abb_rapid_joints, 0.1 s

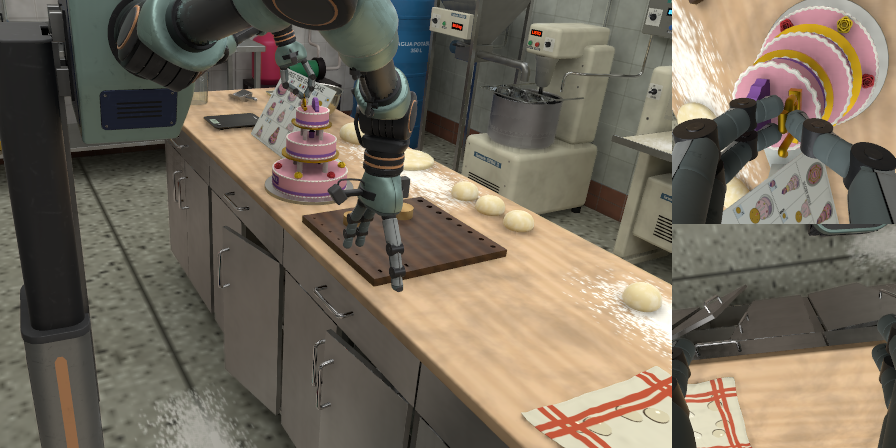R joints -28 119 130 -88 51 137, 359 -359 267, 0 0 -100, 0 100 0, 126, tips 0 -75 146, 12 74 147, -12 74 147. L joints 44 45 61 46 -94 -35, 606 569 304, 34 -10 -94, -90 26 -35, 1, tips 0 9 145, 12 -9 146, -12 -9 147. Torso joints 928. Base. Camera -87 -1132 727, 40 82 -41, 91 -41 6
T_ROB_R: MoveAbsJ [-27.7,118.6,130.5,-88.5,51.0,137.2], vmax, fine, tool0;
T_ROB_R: g_MoveTo 126.1;
T_ROB_R: Set_thumb [0.0,-74.9,145.6];
T_ROB_R: Set_index [11.5,73.7,146.7];
T_ROB_R: Set_middle [-11.5,73.7,146.7];
T_ROB_L: MoveAbsJ [44.0,45.1,60.5,46.0,-94.2,-35.0], vmax, fine, tool0;
T_ROB_L: g_MoveTo 1.0;
T_ROB_L: Set_thumb [0.0,9.4,145.2];
T_ROB_L: Set_index [11.5,-8.6,146.3];
T_ROB_L: Set_middle [-11.5,-8.6,146.8];
Set_torso [927.9];
Set_base [0.0,0.0,0.0];

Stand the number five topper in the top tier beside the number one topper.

T_ROB_R: MoveAbsJ [-27.8,119.0,130.4,-88.2,50.7,137.1], vmax, fine, tool0;
T_ROB_L: MoveAbsJ [45.2,44.2,58.8,44.2,-94.8,-35.8], vmax, fine, tool0;
T_ROB_L: g_MoveTo 0.0;
T_ROB_L: Set_thumb [0.0,-0.6,140.7];
T_ROB_L: Set_index [11.5,1.9,141.7];
T_ROB_L: Set_middle [-11.5,0.9,142.8];
